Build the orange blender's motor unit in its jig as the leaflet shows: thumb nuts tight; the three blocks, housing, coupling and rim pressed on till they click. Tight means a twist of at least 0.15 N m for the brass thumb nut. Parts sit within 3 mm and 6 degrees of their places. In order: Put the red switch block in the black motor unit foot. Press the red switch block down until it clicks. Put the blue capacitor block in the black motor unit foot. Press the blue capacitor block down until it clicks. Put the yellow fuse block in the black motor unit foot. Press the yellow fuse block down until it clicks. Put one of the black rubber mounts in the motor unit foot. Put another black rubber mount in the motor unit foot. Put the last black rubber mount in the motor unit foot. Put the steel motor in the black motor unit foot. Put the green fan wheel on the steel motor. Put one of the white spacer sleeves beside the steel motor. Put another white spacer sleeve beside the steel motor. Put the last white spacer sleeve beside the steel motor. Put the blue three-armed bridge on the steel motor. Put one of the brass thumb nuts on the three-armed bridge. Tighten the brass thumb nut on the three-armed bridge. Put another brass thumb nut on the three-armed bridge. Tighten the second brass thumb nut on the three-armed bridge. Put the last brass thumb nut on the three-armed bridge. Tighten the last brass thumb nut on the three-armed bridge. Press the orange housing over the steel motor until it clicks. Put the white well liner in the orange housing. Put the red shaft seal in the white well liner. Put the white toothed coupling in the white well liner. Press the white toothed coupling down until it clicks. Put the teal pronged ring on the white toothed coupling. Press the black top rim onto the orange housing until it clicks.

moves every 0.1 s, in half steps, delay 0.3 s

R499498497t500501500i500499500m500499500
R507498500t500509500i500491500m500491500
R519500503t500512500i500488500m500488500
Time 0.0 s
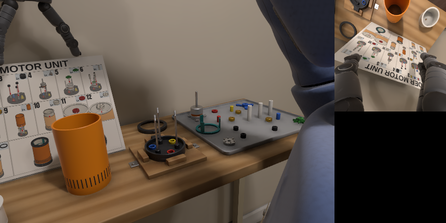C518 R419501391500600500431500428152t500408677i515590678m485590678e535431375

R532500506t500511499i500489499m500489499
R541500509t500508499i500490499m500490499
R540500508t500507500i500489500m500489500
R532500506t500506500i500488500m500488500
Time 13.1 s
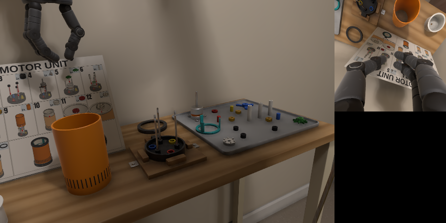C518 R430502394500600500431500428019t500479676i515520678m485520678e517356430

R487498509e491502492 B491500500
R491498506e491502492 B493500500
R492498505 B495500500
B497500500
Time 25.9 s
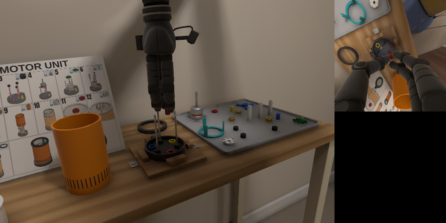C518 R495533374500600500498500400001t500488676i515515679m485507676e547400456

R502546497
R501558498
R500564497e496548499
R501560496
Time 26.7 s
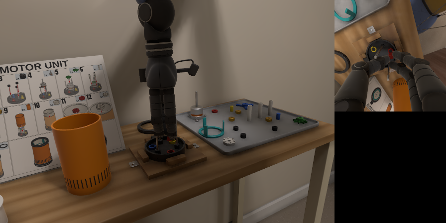C518 R495552374500600500498500400001t500488676i515515679m485507676e544414455

R500498497
hold
hold
hold
hold
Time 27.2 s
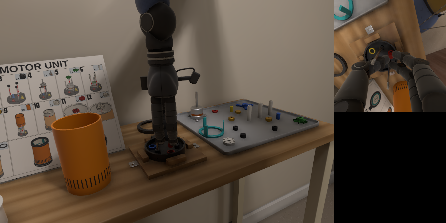C518 R495555374500600500498500400001t500487677i515514679m485507676e544418455

R500506497
R499514494
R499514494
R500508497
R501506498
R502506497
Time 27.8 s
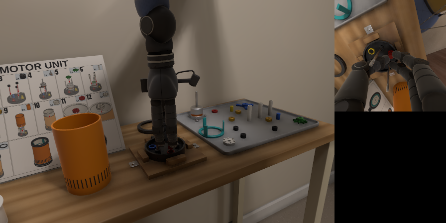C518 R495557374500600500498500400001t500487677i515514679m485507676e544419455

R501504496
hold
R500500497
hold
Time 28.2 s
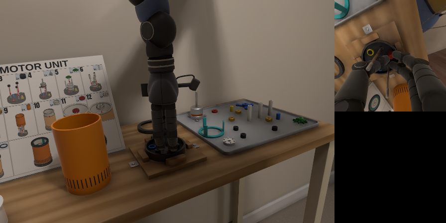C518 R495559374500600500498500400001t500487677i515514679m485507676e544421455

Rt500504498i500494498
Rt500501499i500498499
Rt500499500i500501500m500501500
Rt500498500i500502500m500503500
Rt500497500i500504500m500504500
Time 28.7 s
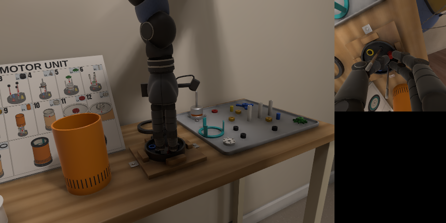C518 R495559374500600500498500400001t500487677i515514678m485507676e544421455

Rt500496500i500505500m500505500
Rt500494499i500507500m500507501
Rt500496499i500507500m500507501
Rt500499500i500506501
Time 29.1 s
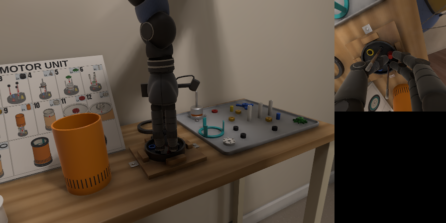C518 R495559374500600500498500400007t500483677i515515678m485510676e544421455

Rm500503501
Rt500501500i500503501
hold
hold
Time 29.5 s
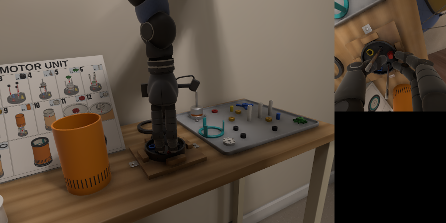C518 R495559374500600500498500400017t500480677i515521678m485517677e544421455

R501486496i500502501
R502474494501498498500
R503478492501490498500i500497500e497480500
R505490489500480500500i500496500e497488498
R509496484500474500500e497494500
R511498481500470500500e495500496
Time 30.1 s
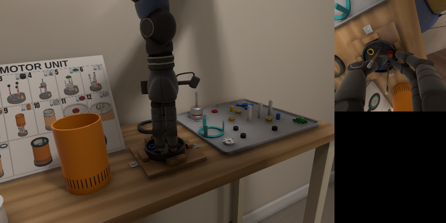C518 R495557374500600500498500400018t500480677i515523678m485518678e544419454

R507498483500472500500e494498495
R506502485500478500500e495502496
R505504489500486500500e502506501
R505508494500492500500e503506502
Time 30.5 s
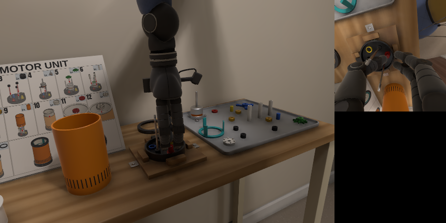C518 R497556372500600500514500401016t500480677i515519678m485518678e542417453

R502516497e503514500
R502520497
R502516497
hold
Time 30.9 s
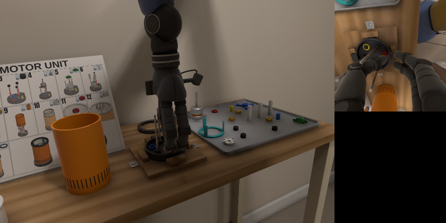C518 R498557369500600500529500404017t500479677i515519678m485518678e540417453

hold
Rt500499502
R503514492
hold
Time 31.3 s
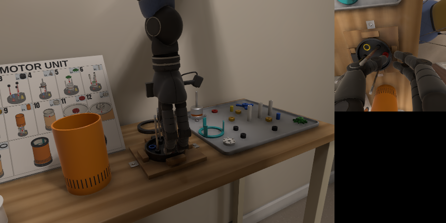C518 R498557370499600502530502405015t500481675i515519678m485518678e540418452

Rt500498503
R502518494
hold
R503520492
Rt500497503
hold
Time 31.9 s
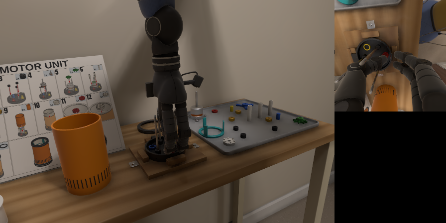C518 R498557370499600502530502404015t500481676i515519678m485518678e539418452

hold
R503502492t500496503
R503480492
R501448496
R500418497t500501499
R502400497t500502498e519418508
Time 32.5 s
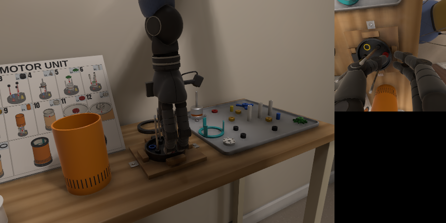C518 R498557370499600502530502405017t500480678i515519678m485518678e539418452

R507402500t500501498i500501500m500502500
R532432518500506497500
R561470539500512497500
R581500551500514500500e601498548
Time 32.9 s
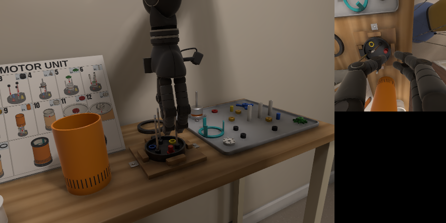C518 R498541369499600500530501404017t500479678i515519678m485518678e542405454

R587516553500514500500
R586522552501514498500
R585522549501514498500
R584520548501514498500e620518532
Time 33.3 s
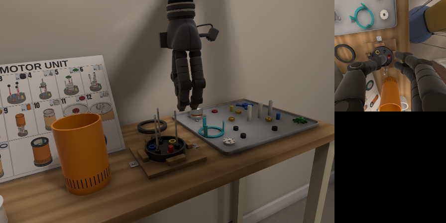C518 R510533377500600500523500403019t500479677i515520678m485520678e558398460

R585522549501514498500e626516527
R584522551500514500500e635516521
R586522552500514500500
R586522552501514498500
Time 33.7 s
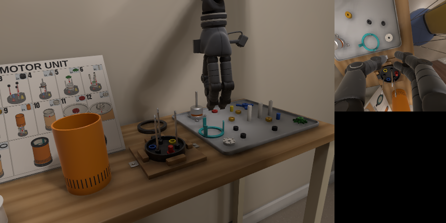C518 R529538390500600500512500401019t500479677i515520678m485520678e582403469

R585522549501514498500
R584522551501514498500e646514489
R584522551501514498500e646510482
R584520551502514501500e651514476
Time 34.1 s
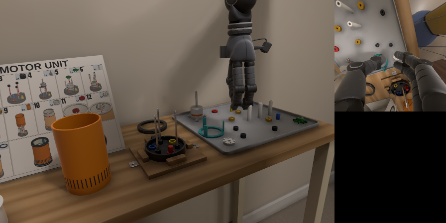C518 R548544402500600500501500400019t500479677i515520678m485520678e612407472

R584520551502512501500
R585524549501512498500
R585520549501514498500
R578520546500514500500e635528440
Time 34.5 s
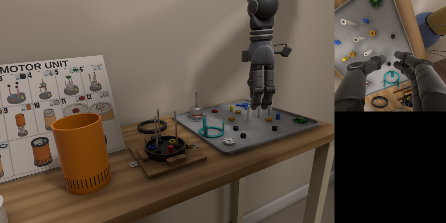C518 R567549414500600500490500400019t500479677i515520678m485520678e644409468

R568516542503512500500e621538439
R552512530503508500500e587528452
R533508519501506498500e555518468
R513500509
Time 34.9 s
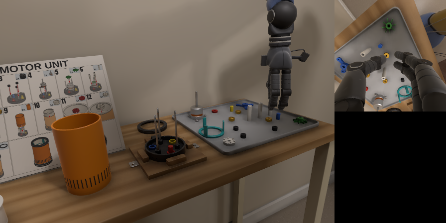C518 R585554426500600499480499402019t500479677i515520678m485520678e674415457

R503498500
hold
R500498497502500501500
hold
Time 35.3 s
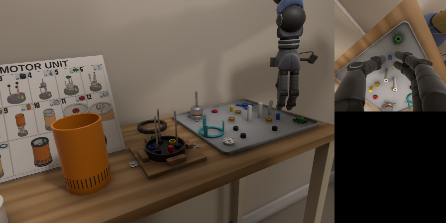C518 R594556431500600500476500403019t500479677i515520678m485520678e687419450

hold
hold
R498510496
R495524496
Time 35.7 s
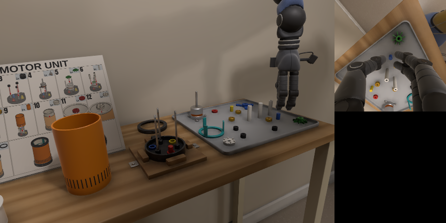C518 R594557432500600500476500403019t500479677i515520678m485520678e687419450

R495534496
R497538498
R501530496
R501518498e504514495
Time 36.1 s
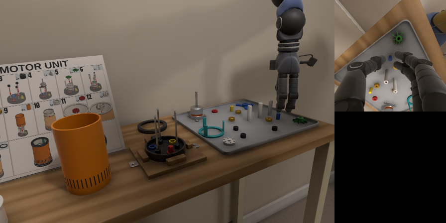C518 R593560431500600500476500403019t500479677i515520678m485520678e685420451

Re507510493
R501500496
hold
Rt500499500
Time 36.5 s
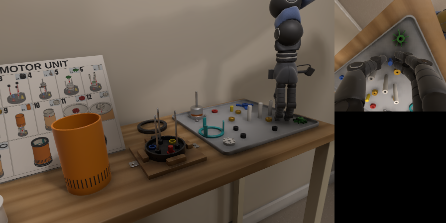C518 R593567432500600500476500403019t500479677i515520678m485520678e683423452

hold
R500494497
R500488497
R498484496
R499484494
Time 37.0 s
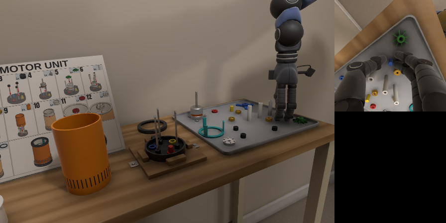C518 R593567431500600500476500403019t500479676i515520678m485520678e683423452

R501490496
hold
Rt500504500i500495500m500496500
Rt500505500
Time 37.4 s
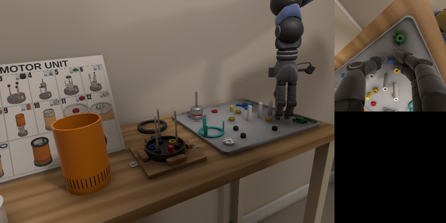C518 R593564431500600500476500403019t500478676i515520678m485520678e684422452

Ri500494500m500496500
R500496497t500505500i500494500m500495500
Rt500505500i500494500
Ri500494499m500495500
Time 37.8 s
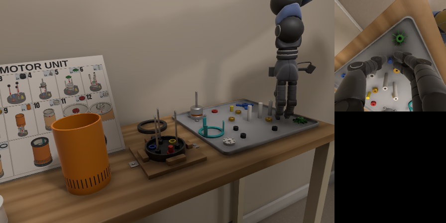C518 R593564431500600500476500403016t500480676i515518678m485518678e684422452

Rt500501500i500499500m500499500
Rt500503499i500498499m500497499
Rt500505497i500497498m500495497
hold
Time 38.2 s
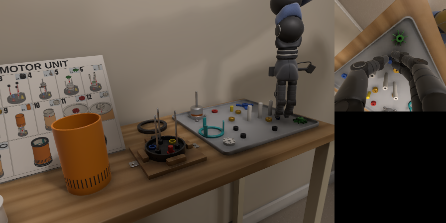C518 R593564431500600500476500403004t500486677i515510678m485514678e684422452

Rt500506498i500497499m500494498
hold
hold
Rt500504499m500493498
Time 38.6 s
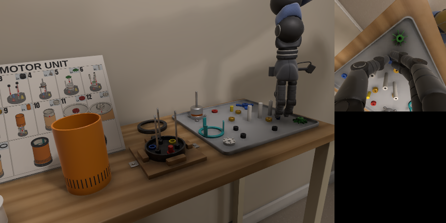C518 R593564431500600500476500403001t500487676i515507677m485514678e684422452

hold
R500496497
R500484497
R498470496
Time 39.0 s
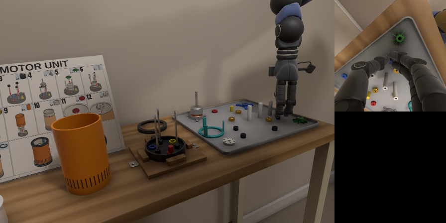C518 R593564431500600500476500403000t500488676i515506676m485514678e684422452

R481456489500504500500
R460450481500510500500
R433458469501516498500
R412468458500520497500
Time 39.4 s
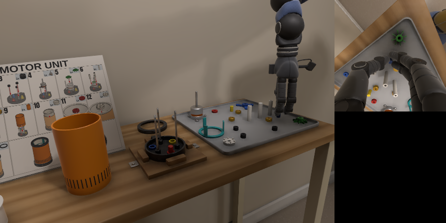C518 R593561431500600500476500403000t500487676i515506676m485514679e685422451

R404474455498522499500e384500552
R405474454500522500500
R406472452500522500500
R406472452500524500500
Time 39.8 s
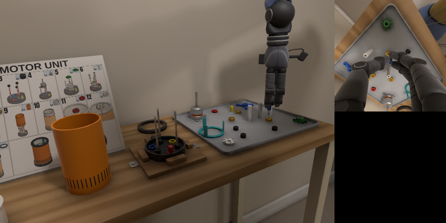C518 R580552425500600500465500406000t500487676i515506676m485514679e671422459

R407472455500524500500e375496526
R407474455500522500500e374490520
R405474454500522500500
R405474454500522500500
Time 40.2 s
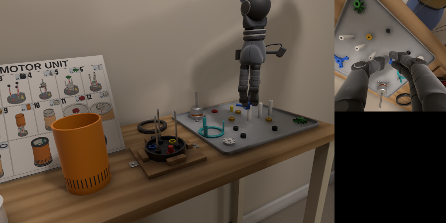C518 R561548416500600500451500413000t500487676i515506676m485514679e643422468

R407472455500522500500e384490500
R405472454500524500500e375462496
R405474454500524500500e377456490
R407474455500522500500
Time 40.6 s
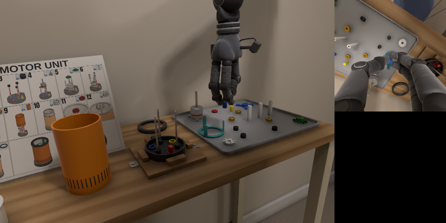C518 R537541405500600500435500424000t500487676i515506676m485514679e613421472

R408472453499522502500
R408472456500522503500
R408472456502522501500
R408474453500522500500e394438463
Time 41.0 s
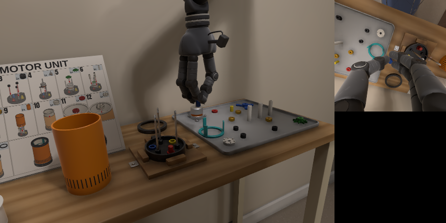C518 R516536396501600500422501437000t500487676i515506676m485514679e584413469

R413484457500522500500e404440463
R424492462500520503500
R453510476500512503500
R481524492
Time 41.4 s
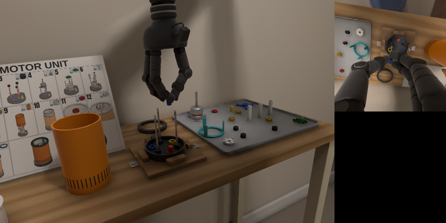C518 R496531386501600500412501452000t500487676i515506676m485514679e560407462

R498518496
hold
hold
hold
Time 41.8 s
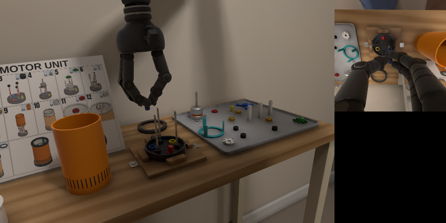C518 R484533381500600500408500461000t500487676i515506676m485514679e549407457

hold
hold
hold
R503514500
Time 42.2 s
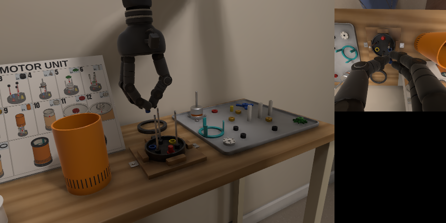C518 R484533381500600500408500461000t500487676i515506676m485514679e548408457

R503530500
R501546498
R500558497
R500562497e496546495
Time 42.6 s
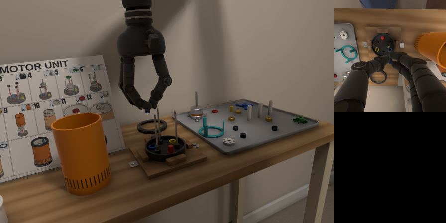C518 R485535381500600500408500461000t500487676i515506676m485514679e549409457

R502558497m500492497e496538495
R501546496
R501532496500500500500
R501512498
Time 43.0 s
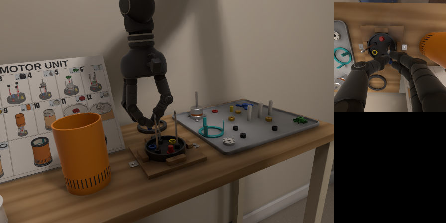C518 R485547381500600500408500461000t500487676i515506676m485514679e547418456

hold
R500498497
hold
hold
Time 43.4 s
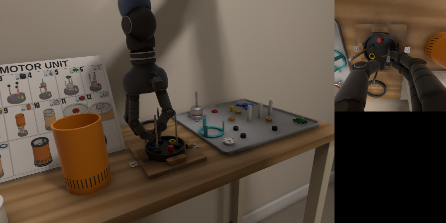C518 R485555381500600500408500461000t500487677i515506676m485514678e547423456

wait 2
R501506496
R501514496
R501514496
R500508497
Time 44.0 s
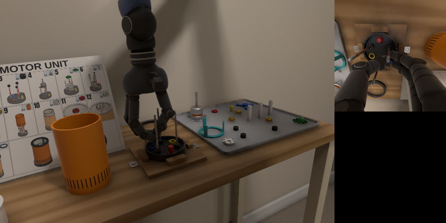C518 R485555381500600500408500461000t500487677i515506676m485514678e547423456

R500506497
R500508497
R500508497
hold
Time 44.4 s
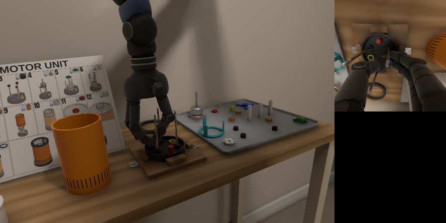C518 R485558381500600500408500461000t500487676i515506676m485514678e547425455

hold
hold
Rt500502499m500497499
Rt500499500m500499500
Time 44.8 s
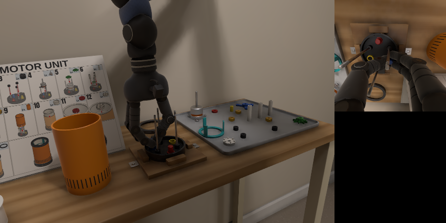C518 R485559381500600500408500461000t500487677i515506676m485513678e546426455

Rt500499500i500502500m500502500
Rt500498500i500503500m500503500
Rt500497500i500505500m500505500
Rt500495500i500509501m500507501
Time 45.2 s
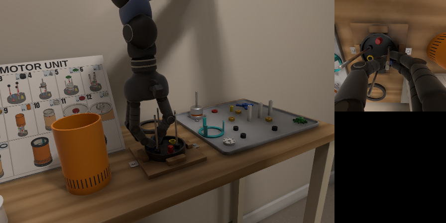C518 R485559381500600500408500461002t500485677i515506676m485513678e546426455

Ri500509501m500508501
Ri500507501m500508501
Ri500504501m500507502
Rm500506502
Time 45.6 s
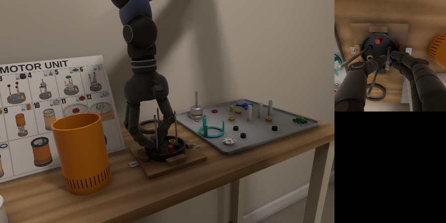C518 R485559381500600500408500461011t500481677i515512677m485516677e546427455

hold
Ri500501500
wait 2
R500486497
R497476498500502500500
R494480498500510500500m500498500
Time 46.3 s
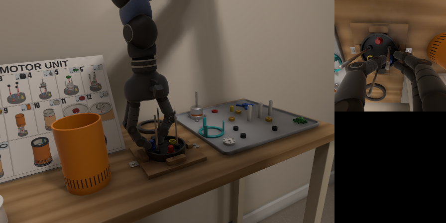C518 R485559381500600500408500461017t500480677i515518678m485521678e547426455

R490490500501520498500m500495499
R486496502501526498500m500495499
R482498502500530500500
R483498500502528501500m500498500
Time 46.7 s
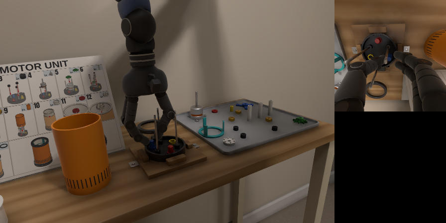C518 R484556381500600500406500466019t500480677i515518678m485523679e547425456

R488500499502522501500e497504498
R494504498500514500500
R497510498500506500500
R498516499t500501499
